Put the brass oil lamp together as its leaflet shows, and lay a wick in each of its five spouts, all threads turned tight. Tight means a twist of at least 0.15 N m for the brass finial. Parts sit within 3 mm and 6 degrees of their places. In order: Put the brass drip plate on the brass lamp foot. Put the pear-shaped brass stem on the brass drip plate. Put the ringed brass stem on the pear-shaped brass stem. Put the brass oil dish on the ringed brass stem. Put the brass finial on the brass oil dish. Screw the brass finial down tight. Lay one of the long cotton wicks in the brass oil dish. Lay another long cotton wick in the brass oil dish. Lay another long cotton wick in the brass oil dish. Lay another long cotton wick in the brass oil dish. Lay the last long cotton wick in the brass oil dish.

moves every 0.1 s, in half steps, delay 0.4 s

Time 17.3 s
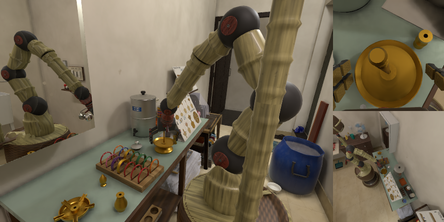C517 R498604469493587548599500514132e554471377

R469486395494460497460
R467492392494458497500
R467494392494458497500
R465494391494458497460e554508501
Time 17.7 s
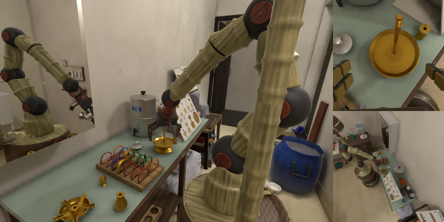C517 R495594453486588546595499531132e567468365

R465494391493458496460
R466496389491458497460
R466494389493458499460
R468494391493460499461
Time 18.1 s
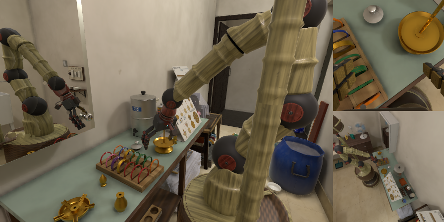C517 R488592431476589540583497556118e579469363

R468494391493458496500
R466494389493458496500
R466496389493458496500
R468494394493460499500
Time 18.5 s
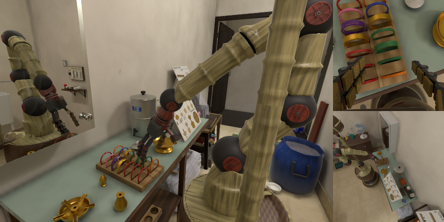C517 R481591409468590530563497578081e587470369

R470494401493462499500
R476494415494466497500
R482494428494472497500
R487494447496480499500
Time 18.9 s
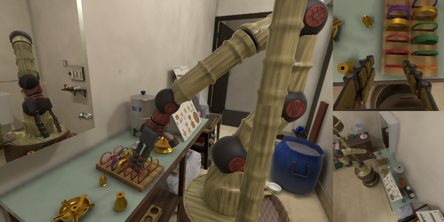C517 R474591386464592518538497592056e585468377

R490494464497486500500
R496496480497492500500
hold
hold
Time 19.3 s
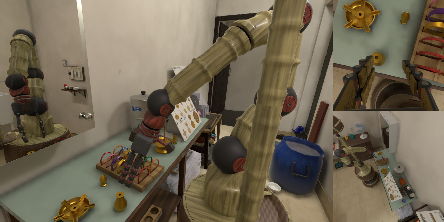C517 R469590369463593507516499599056e579467380

hold
R503498500
R501500501
R496516502
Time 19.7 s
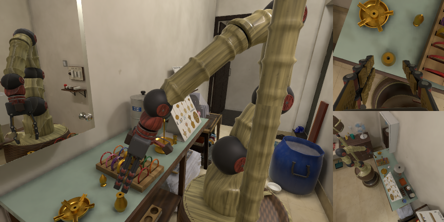C517 R468589366463593505513500599056e578466380

R490532502
R486544500499498501500
R483544501499498501500
R483542503
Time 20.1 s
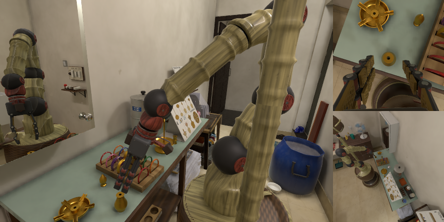C517 R468590367463593505513500599056e577466380

R486538503
R489530503
R494520503
R499508501
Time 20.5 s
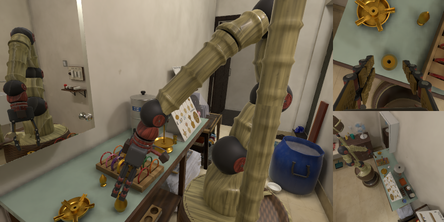C517 R464599367463593504512500599056e566466377

hold
hold
hold
hold
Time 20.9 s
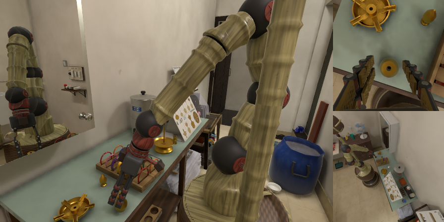C517 R462606367463593504512501599056e560467376

hold
R501496501
hold
hold
R503496503
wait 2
R501498501500500500461
hold
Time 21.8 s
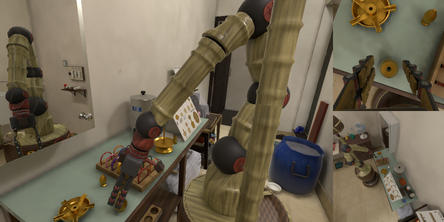C517 R462606367463593504512501599056e560467376

hold
R503496500
hold
hold
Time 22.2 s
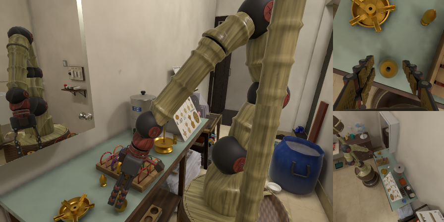C517 R462606367463593504512501599056e560467376

hold
hold
hold
hold
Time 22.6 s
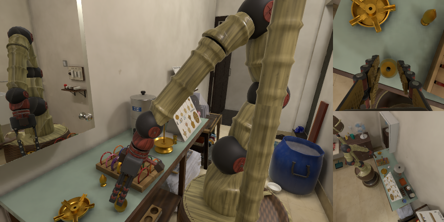C517 R462606367463593504512501599027e560467376

hold
hold
hold
hold
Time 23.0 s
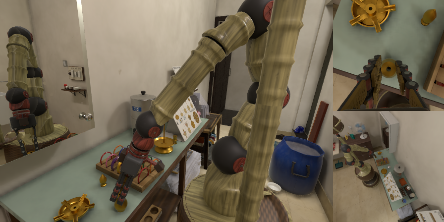C517 R462606367463593504512501599026e560467376

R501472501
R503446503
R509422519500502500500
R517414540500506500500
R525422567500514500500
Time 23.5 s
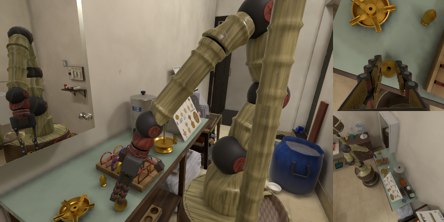C517 R462604367463593504512501599024e561466377

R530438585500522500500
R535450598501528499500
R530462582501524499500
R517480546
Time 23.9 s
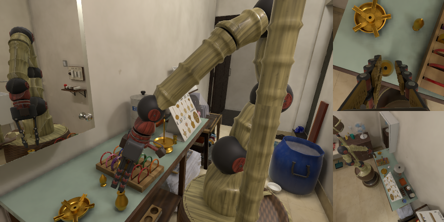C517 R464590373462593505515501599024e577466377

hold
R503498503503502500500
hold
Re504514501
